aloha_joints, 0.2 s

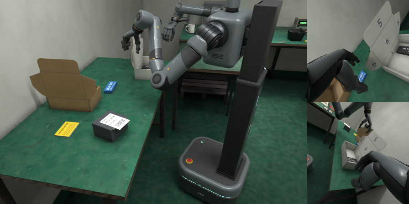R joints 42 75 -34 91 124 -74 -64, 566 -291 179, 2 17 -99, 15 97 17, 31, tips 17 23 123, 26 70 125, 6 71 125, -15 71 121. L joints 28 31 -15 128 23 -106 34, 549 190 242, 4 3 -100, -100 5 -4, 73, tips 17 -2 124, 28 -91 125, 6 -92 124, -13 -40 66. Torso joints 643. Base. Camera -258 1156 662, 48 -70 -54, -83 -55 -2
[0.495, 0.536, -0.266, 2.225, 0.402, -1.852, 0.585, 0.76, 0.017, -0.002, 0.124, 0.028, -0.091, 0.125, 0.006, -0.092, 0.124, -0.013, -0.040, 0.066, 0.736, 1.314, -0.592, 1.583, 2.171, -1.286, -1.117, 0.32, 0.017, 0.023, 0.123, 0.026, 0.070, 0.125, 0.006, 0.071, 0.125, -0.015, 0.071, 0.121, 0.643, 0.000, 0.000, 0.000]

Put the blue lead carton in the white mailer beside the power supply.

[0.463, 0.551, -0.248, 2.110, 0.335, -1.768, 0.623, 0.76, 0.017, -0.002, 0.124, 0.028, -0.091, 0.125, 0.006, -0.092, 0.124, -0.013, -0.040, 0.066, 0.737, 1.313, -0.593, 1.581, 2.170, -1.287, -1.118, 0.32, 0.017, 0.023, 0.123, 0.026, 0.070, 0.125, 0.006, 0.070, 0.125, -0.015, 0.071, 0.121, 0.643, 0.000, 0.000, -0.001]
